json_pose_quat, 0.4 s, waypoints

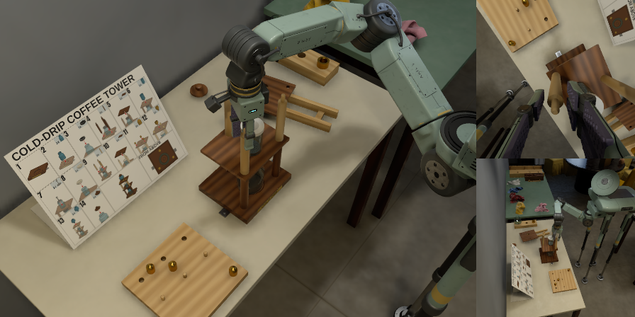R 625 243 310, -1 0 -100, 87 -50 -1, 34. Base. Camera 165 818 1156, 40 -48 -78, -77 -64 0
{"arm": {"position": [0.625, 0.243, 0.310], "rotation": [0.003, -0.865, -0.502, 0.004], "gripper": 0.034}, "base": [0.000, 0.000, 0.000]}

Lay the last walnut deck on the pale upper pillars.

{"arm": {"position": [0.629, 0.237, 0.366], "rotation": [0.003, -0.867, -0.499, 0.002]}, "base": [0.001, 0.000, 0.000]}
